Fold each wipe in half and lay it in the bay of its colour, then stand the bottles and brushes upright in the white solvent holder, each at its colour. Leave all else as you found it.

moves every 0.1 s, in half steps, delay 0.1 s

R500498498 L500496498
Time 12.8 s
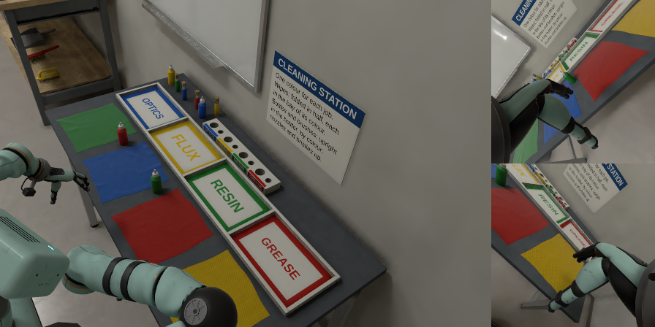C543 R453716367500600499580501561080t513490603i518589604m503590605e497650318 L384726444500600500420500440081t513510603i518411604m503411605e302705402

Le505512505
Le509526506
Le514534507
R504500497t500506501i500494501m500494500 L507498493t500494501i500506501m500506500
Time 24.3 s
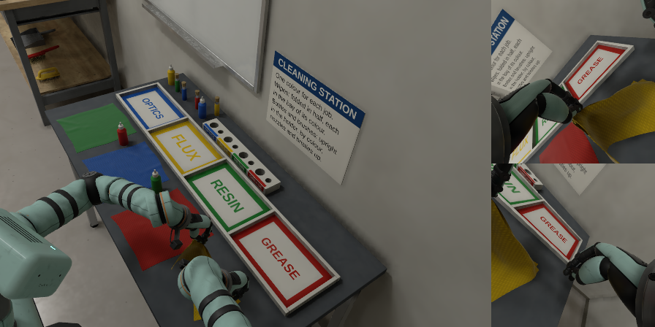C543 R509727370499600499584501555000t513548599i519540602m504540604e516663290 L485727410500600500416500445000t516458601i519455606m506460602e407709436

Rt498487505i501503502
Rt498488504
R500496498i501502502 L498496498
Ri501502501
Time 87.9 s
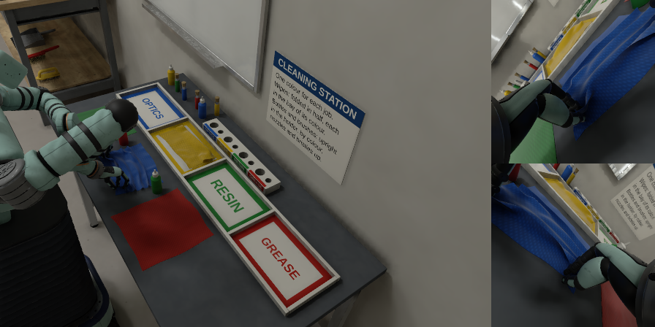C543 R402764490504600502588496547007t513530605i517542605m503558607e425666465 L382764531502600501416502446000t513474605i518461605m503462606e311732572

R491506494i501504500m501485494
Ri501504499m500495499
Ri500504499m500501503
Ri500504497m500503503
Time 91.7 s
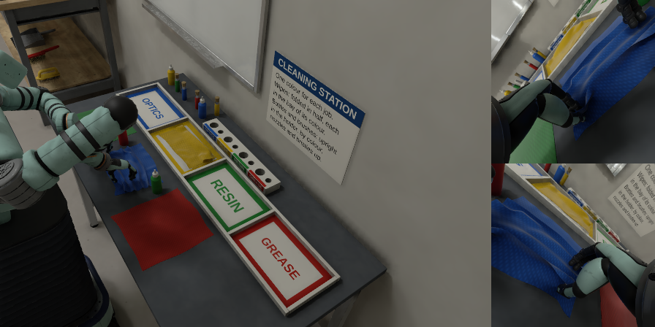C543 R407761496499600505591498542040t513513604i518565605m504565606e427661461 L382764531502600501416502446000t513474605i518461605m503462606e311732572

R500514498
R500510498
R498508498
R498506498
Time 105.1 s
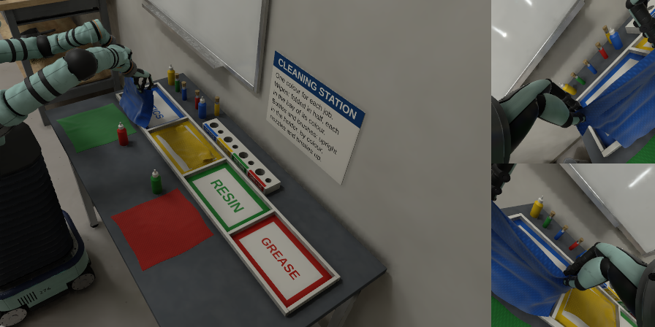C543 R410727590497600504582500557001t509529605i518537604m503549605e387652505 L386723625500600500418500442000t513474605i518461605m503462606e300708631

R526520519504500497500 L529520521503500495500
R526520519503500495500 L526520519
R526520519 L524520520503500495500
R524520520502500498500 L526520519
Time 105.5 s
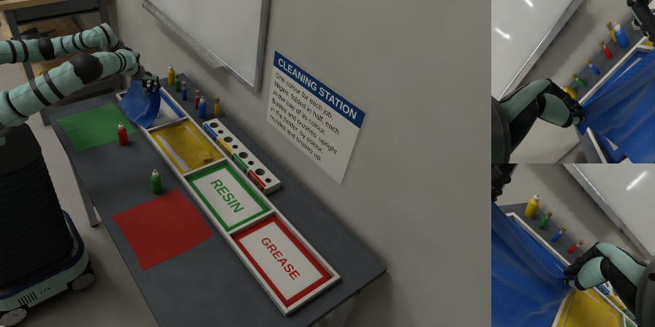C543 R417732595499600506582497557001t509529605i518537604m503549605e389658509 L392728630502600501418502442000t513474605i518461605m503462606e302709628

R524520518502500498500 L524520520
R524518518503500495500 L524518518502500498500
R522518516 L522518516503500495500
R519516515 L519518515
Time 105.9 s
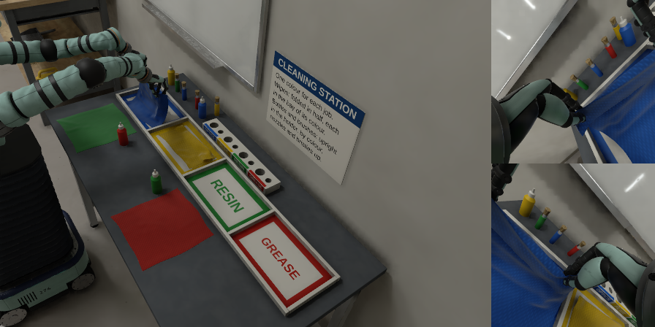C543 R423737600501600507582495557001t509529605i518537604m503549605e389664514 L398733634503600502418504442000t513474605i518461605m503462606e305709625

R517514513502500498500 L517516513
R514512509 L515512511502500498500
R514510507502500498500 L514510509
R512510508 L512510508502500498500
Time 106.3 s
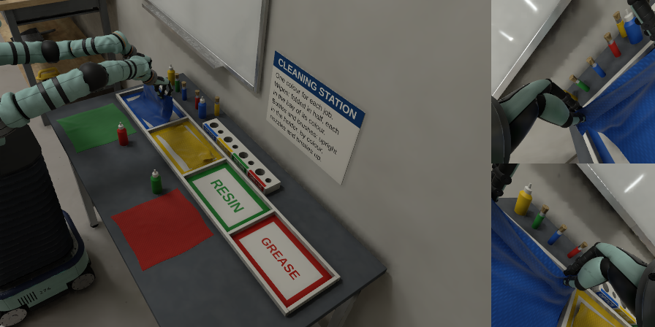C543 R427741603501600507582495557001t509529605i518537604m503549605e389670518 L403738638505600503418506442000t513474605i518461605m503462606e307709623

R509508506502500498500 L509508506
R507504505 L507506507
R505504503 L505504505
R503502504 L502502502
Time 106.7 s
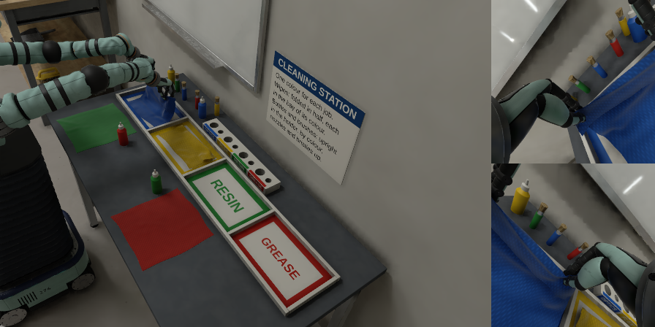C543 R430743604502600508582494557001t509529605i518537604m503549605e388674520 L406740640505600504419506442000t513474605i518461605m503462606e310708621

L500500500
R498498498
hold
hold
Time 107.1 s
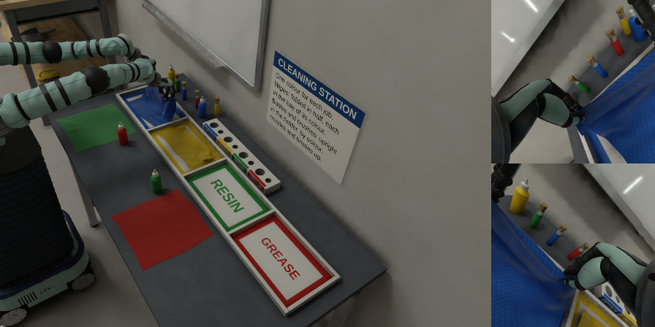C543 R430744605502600508582493557001t509529605i518537604m503549605e388675521 L406741640505600504418506442000t513474605i518461605m503462606e310708620

hold
hold
hold
R495496497
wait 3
R497496496
hold
hold
R500500498 L497500496
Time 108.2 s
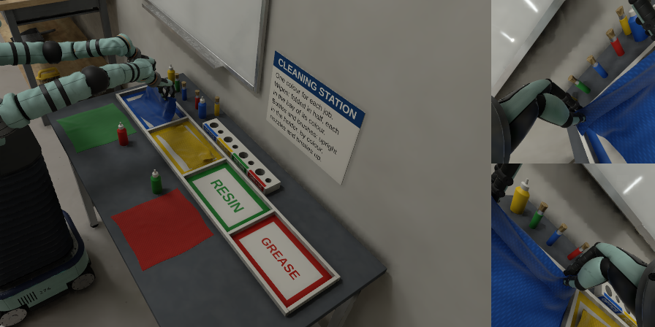C543 R430744605502600508582493557001t509529605i518537604m503549605e388675521 L406741640505600504419507442000t513474605i518461605m503462606e310708620

R504506499 L497506495
R506512501500500502500 L499514494498500500500
R508516500498500502500 L499518494498500502500
R508518498496500503500 L496520491499500504500
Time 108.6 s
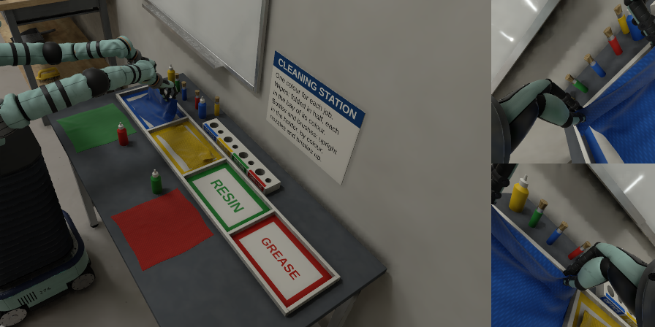C543 R431746605501600508582494557001t509529605i518537604m503549605e388677521 L406744639505600503418506442000t513474605i518461605m503462606e311709620

R505518495497500505500 L495520487497500505500
R498514492497500505500 L491518484495500505500
R494512489497500505500 L484514481495500505500
R491508487497500505500 L482512479497500505500
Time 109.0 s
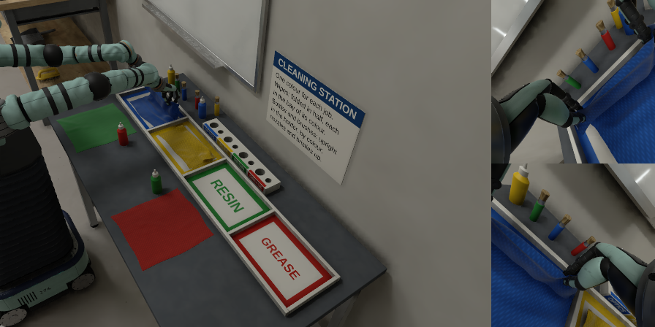C543 R432751605498600505582499557001t509529605i518537604m503549605e388682523 L405749637501600500418501442000t513474605i518461605m503462606e311711618

R489506486497498505500 L482510479497500505500
R489506486497498505500 L480510480495500507500
R489506486495500505500 L480508480495500507500
R487504486495500505500 L480506480497500505500
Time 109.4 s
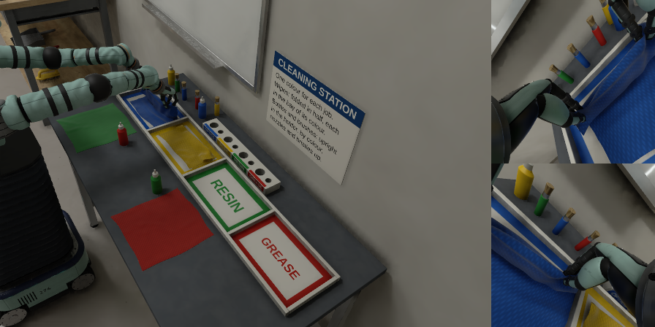C543 R431753602494600502581504558001t509529605i518537604m503549605e389682522 L402752632497600498418496442000t513474605i518461605m503462606e309714619

R485504485497500507500 L480506480497500505500
R485504487497500505500 L480506482497500505500
R487504486 L482508483
R490506490 L485508487498500502500
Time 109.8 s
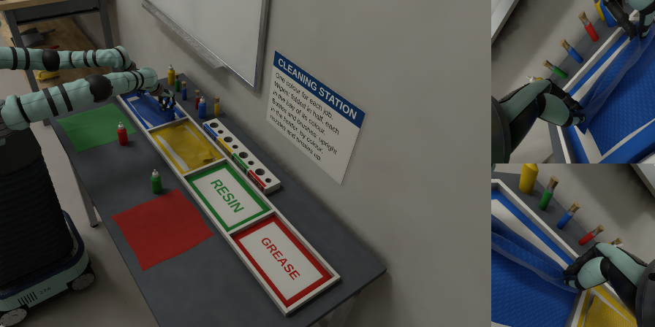C543 R428755599490600500581508558001t509529605i518537604m503549605e389682520 L398754628494600496419492442000t513474605i518461605m503462606e307717620

R490506492 L488508490
R493504493500500502500 L490506492
R495502495 L493504493
hold
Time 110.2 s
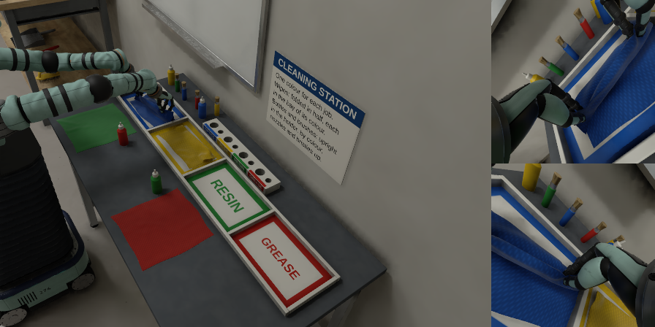C543 R427757598489599500581509558001t509529605i518537604m503549605e390681519 L396756626493600495419491442000t513474605i518461605m503462606e305719620

R497498496
hold
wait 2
R500490498502500498500 L500490502502500498500
R502486502503500495500 L503484504503500495500
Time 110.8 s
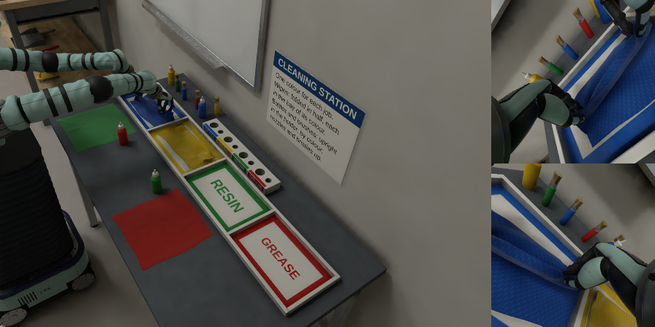C543 R427757598490599500581509558001t509529605i518537604m503549605e390682519 L396756626493600495419491442000t513474605i518461605m503462606e305720620

R505480505503500493500 L505478507503500495500
R505478507505500493500 L508472511505500493500
R509478506507500493500 L513470512506500491500
R512478508505500493500 L515472513504500491500
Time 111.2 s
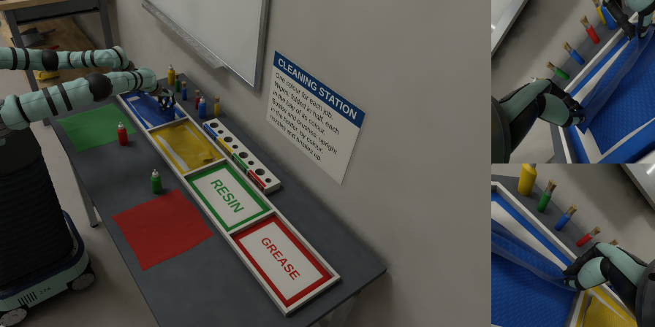C543 R429753600494600503581503558001t509529605i518537604m503549605e390680519 L398752629498600498418497442000t513474605i518461605m503462606e306718621

R514480509505502493500 L517472515505500493500
R514482509505502493500 L520474516505500493500
R512484510505500493500 L522478516505500495500
R512486510505500493500 L522478518505500495500
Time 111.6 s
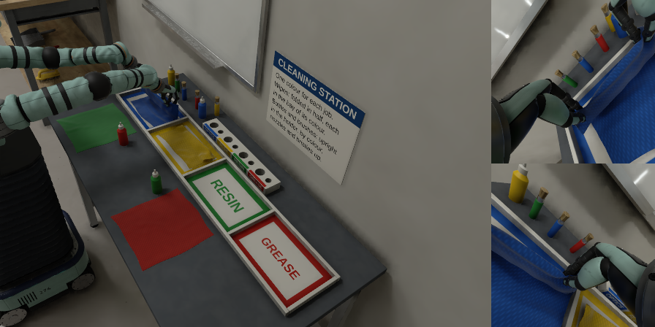C543 R433750602499600506582497557001t509529605i518537604m503549605e389680520 L403747633503600502418503442000t513474605i518461605m503462606e308715620

R514490509505500493500 L522482518505500493500
R515492511505500493500 L524488518504500491500
R517498513507502493500 L524494520506500491500
R519502513506502491500 L524498520508500490500
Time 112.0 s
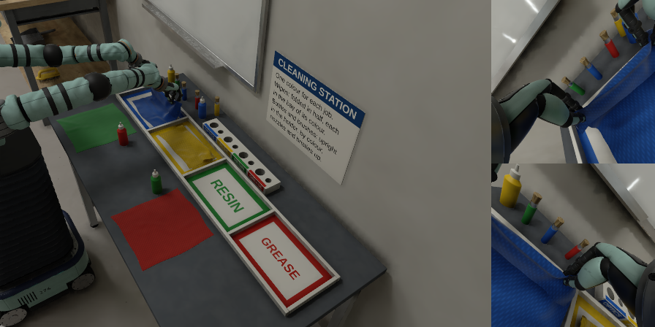C543 R437748606504599510582491557001t509529605i518537604m503549605e388681522 L409744637508600505419509442000t513474605i518461605m503462606e311710618

R517506513506500491500 L522506516507500493500
R515510511507500493500 L519510513505500493500
R509512506503500495500 L512512508505500493500
R504512501501500496500 L505512505
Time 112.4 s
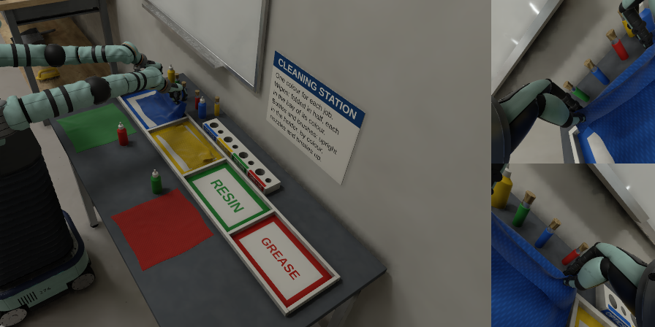C543 R442751609510599514581484556001t509529605i518537604m503549605e386687525 L415747641513599509419516443000t513474605i518461605m503462606e315708614

R500510500 L498512502
R498506498 L498508498
hold
hold
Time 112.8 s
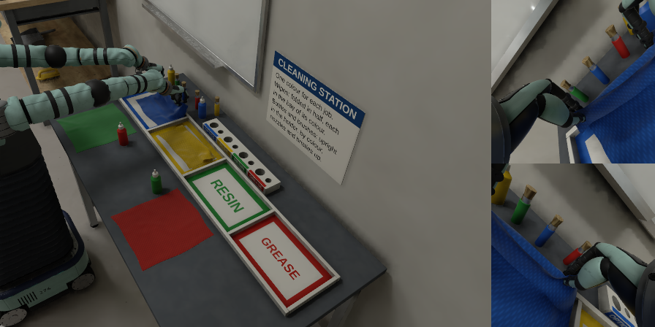C543 R443754610511598514581483556001t509529605i518537604m503549605e385691527 L416750642514599510419517443000t513474605i518461605m503462606e317708612

hold
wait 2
R493496495 L491496498
hold
hold
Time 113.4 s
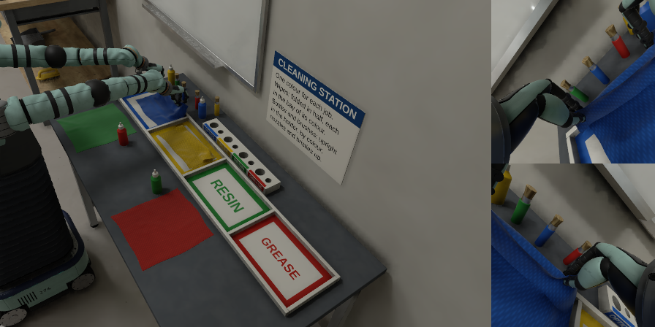C543 R442754610511598514581483556001t509529605i518537604m503549605e385691527 L416750642514599510420517443000t513474605i518461605m503462606e316708612

hold
R493498493 L493498493
R492500491498500502500 L490502492498500502500
R490502492497500507500 L490506492495500505500
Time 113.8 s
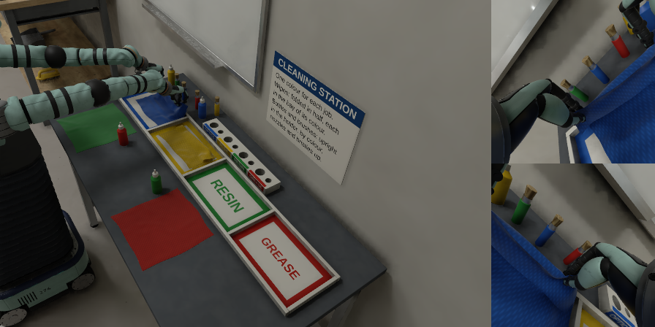C543 R442754609511598514581483556001t509529605i518537604m503549605e385691527 L415750642514599510420517443000t513474605i518461605m503462606e316709612

R488504490495498507500 L487508488495500507500
R487504488495498507500 L487508486495500507500
R487502488495500507500 L485506487493500507500
R487500488495500505500 L485504487494500509500
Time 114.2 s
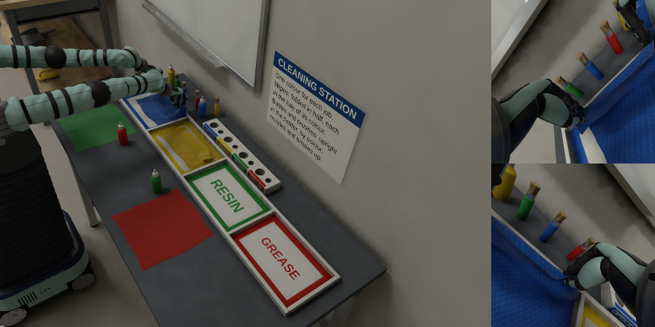C543 R441755608506599511581489557001t509529605i518537604m503549605e385692527 L414752640509599507419511443000t513474605i518461605m503462606e316709612

R487498488495500505500 L483504487496500509500
R487498488497500505500 L483502485493500507500
R485498489497500505500 L483502485493500507500
R485498487497500505500 L483502487494500509500
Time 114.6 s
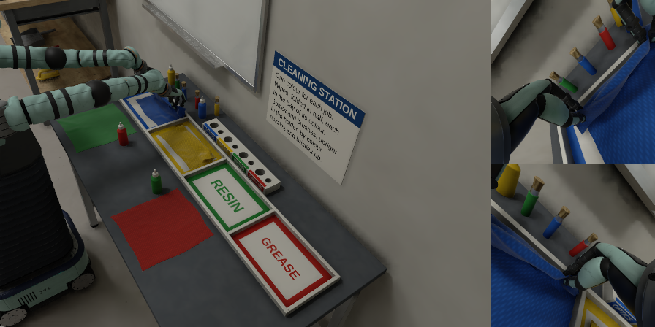C543 R439756606502600508582494557001t509529605i518537604m503549605e386691526 L411754637503600502418503442000t513474605i518461605m503462606e316710611

R485498487495500507500 L483500487494500509500
R485498487495500507500 L485500485495500507500
R485498487497500505500 L483500487495500507500
R487496488497500505500 L485498489495500507500
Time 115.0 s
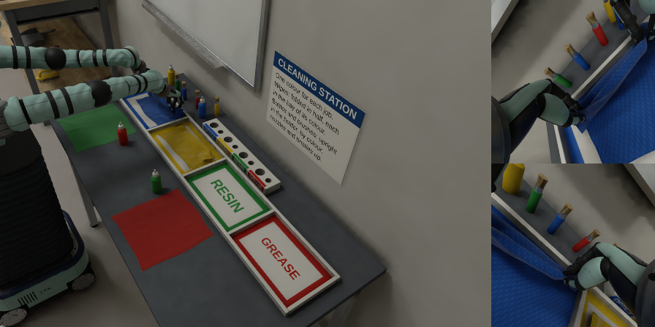C543 R436757604497600505582500557001t509529605i518537604m503549605e387689525 L408755635497600498419496442000t513474605i518461605m503462606e316710611

R488496490 L486498491495500505500
R490496492498498502500 L488498492497500505500
R491496494 L491498494
hold
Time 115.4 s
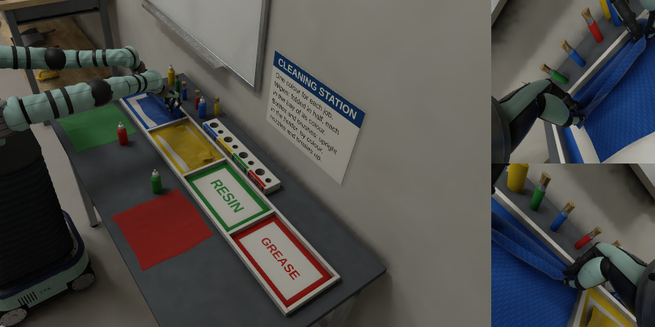C543 R435757602494600503582503558001t509529605i518537604m503549605e388688523 L406756633492600494419490442000t513474605i518461605m503462606e316710611

hold
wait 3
R497498496
hold
L495496497
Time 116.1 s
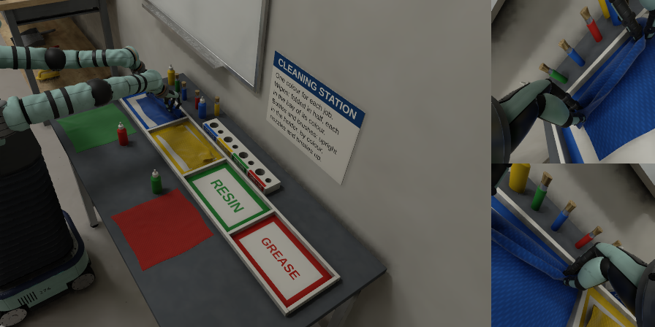C543 R434757602494600503581503558001t509529605i518537604m503549605e388688523 L406756633492599494419490442000t513474605i518461605m503462606e316711612

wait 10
R496494499 L495494497
Le503496505
R497494496e503504504 L496494499e504502511
R497494496e509502502 L496494501e504514511
